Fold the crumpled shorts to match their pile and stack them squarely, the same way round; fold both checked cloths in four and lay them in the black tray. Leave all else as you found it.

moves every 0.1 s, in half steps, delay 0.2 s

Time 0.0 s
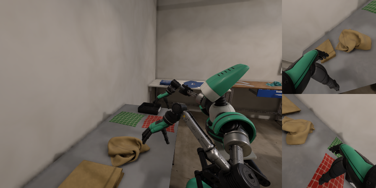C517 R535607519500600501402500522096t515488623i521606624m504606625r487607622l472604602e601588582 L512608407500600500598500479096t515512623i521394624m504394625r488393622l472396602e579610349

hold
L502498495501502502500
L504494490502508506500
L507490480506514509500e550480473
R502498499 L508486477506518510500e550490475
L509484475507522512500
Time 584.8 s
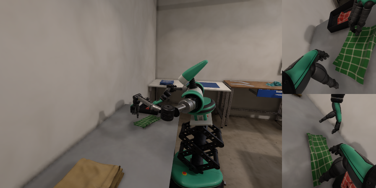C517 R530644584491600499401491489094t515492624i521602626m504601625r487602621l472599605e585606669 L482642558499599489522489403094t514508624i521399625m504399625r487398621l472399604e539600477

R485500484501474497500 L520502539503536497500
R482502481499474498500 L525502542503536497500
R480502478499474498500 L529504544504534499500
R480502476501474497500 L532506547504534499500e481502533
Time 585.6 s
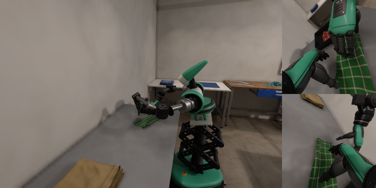C517 R523645576496600499411495454094t515492624i521602626m504601625r487602621l472599605e583606666 L491643576498600496473495404094t514508624i521399625m504399625r487398621l472399604e532602488

R482508481501474497500 L528514536503534497500
R485508484501474497500 L525516531503534497500
R489510489499474498500 L520518522504536499500
R494514490499474498500 L515520516504534499500
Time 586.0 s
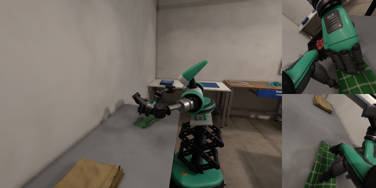C517 R519647572498600499421498438094t515492624i521602626m504601625r487602621l472599605e581607662 L498646584499600498450498413094t514508624i521399625m504399625r487398621l472399604e529605496

R496532495500482500500e498510494 L507534508503524497500
R499546498502490499500 L503550503501514497500
R500548500 L502550499e500514504
R502538499 L500540500e502508499
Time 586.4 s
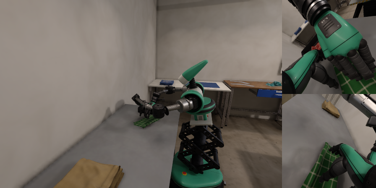C517 R518652570499600499432499427094t515492624i521602626m504601625r487602621l472599605e580609660 L500652587500600501433501425094t514508624i521399625m504399625r487398621l472399604e527608502

R502522499 L499520498
hold
hold
hold
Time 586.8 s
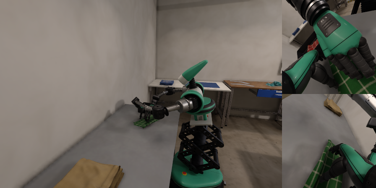C517 R518658570499600499432499426094t515492624i521602626m504601625r487602621l472599605e580612660 L500659587500600500432501426094t514508624i521399625m504399625r487398621l472399604e527610503

hold
R500502500 L502502499
R502506499 L504504499
R503510497 L505508496
R503512497498500501500 L505512496
R503512497 L505514496
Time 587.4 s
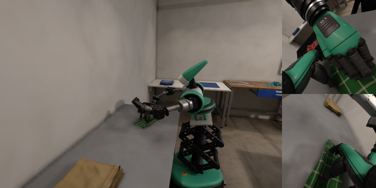C517 R518659570499600500432499427094t515492624i521602626m504601625r487602621l472599605e580612660 L500659587500600500433501426094t514508624i521399625m504399625r487398621l472399604e527610503

R504514499 L505514496
R503510497 L505510496
R503508497 L503506497
hold
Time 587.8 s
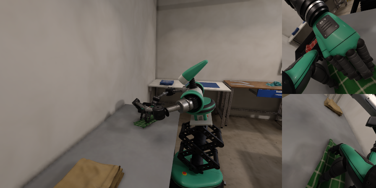C517 R519662570499600499432499427094t515492624i521602626m504601625r487602621l472599605e581614660 L501662586500600500433501426094t514508624i521399625m504399625r487398621l472399604e528612502

L502500499
hold
hold
L500500500
R500502500 L500502500
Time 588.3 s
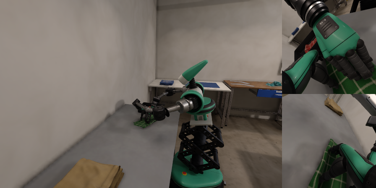C517 R519663569499600499432498427094t515492624i521602626m504601625r487602621l472599605e581615660 L502663585500600500433501426094t514508624i521399625m504399625r487398621l472399604e528612501

R500506500 L500506500
R500508500 L500508500
R500510500 L502510499
R500510500 L503510501
R502510499 L502512499
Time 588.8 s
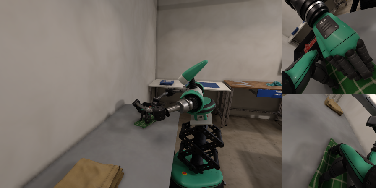C517 R519664569499600499432498427094t515492624i521602626m504601625r487602621l472599605e581615660 L502664585500600500433501426094t514508624i521399625m504399625r487398621l472399604e528612501

R500510500 L500512500500502500500
R501512502t500501500 Lt501499500
Lm500498501
hold
